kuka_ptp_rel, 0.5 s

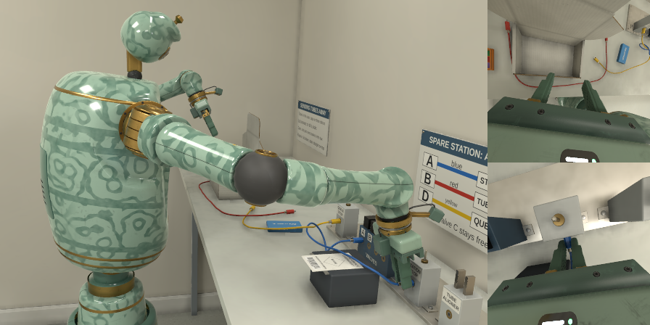R joints 82 71 -82 79 -122 79 -3, 538 -526 59, 26 -6 -96, -17 -99 1, 12. L joints 15 79 14 123 -114 102 -13, 417 359 227, 35 -35 -87, -30 -92 25, 54. Torso joints 311. Base. Camera -114 -1191 506, 38 90 -23, 92 -38 3

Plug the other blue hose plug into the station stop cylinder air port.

R: PTP_REL {A1 -0.04, A2 -0.10, A3 -0.07, A4 -0.12, A5 0.02, A6 0.14, A7 -0.08}
R: GRIP(32.6)
L: PTP_REL {A1 0.28, A2 0.18, A3 -0.30, A4 -0.05, A5 0.17, A6 -0.09, A7 0.08}
L: GRIP(33.0)
SET_base({forward -0.7, left 0.2, turn_left -0.13})
